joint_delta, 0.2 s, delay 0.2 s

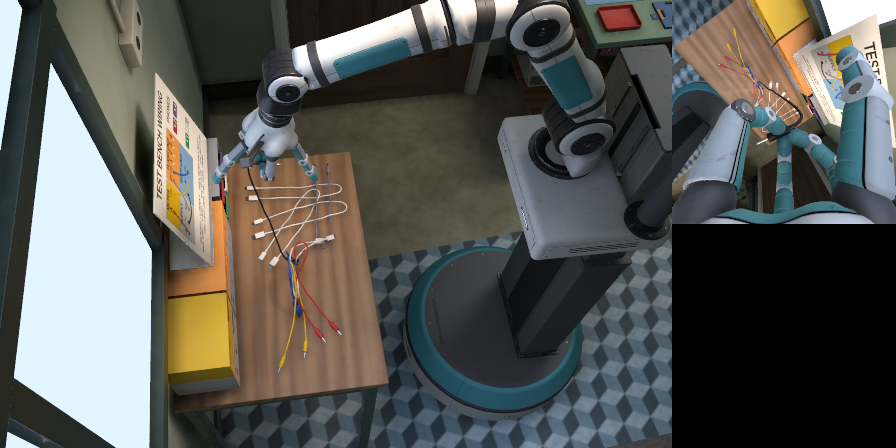R joints -2 23 84 0 58 87, 699 27 1299, 25 0 -97, 9 -100 2, 7, tips 0 -10 132, 89 -29 145, 7 11 133, -6 10 132, -100 -32 140. Torso joints 849. Base. Camera 628 781 2360, -5 -49 -87, -99 11 0

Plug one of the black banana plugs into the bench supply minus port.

R489417516502563511493t500511491i500500500m492489490r506491492l500500500
